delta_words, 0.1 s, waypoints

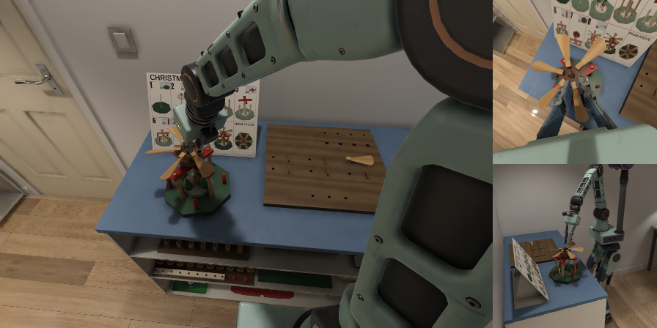R -140 433 460, -28 87 40, 82 1 57, 17. Base. Head 5 48. Camera 681, 0 74 67, 100 0 0

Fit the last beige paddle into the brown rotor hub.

R right 30 up 10 away 10 tipnear 1 cw 7 open 9 B500500500 E500500
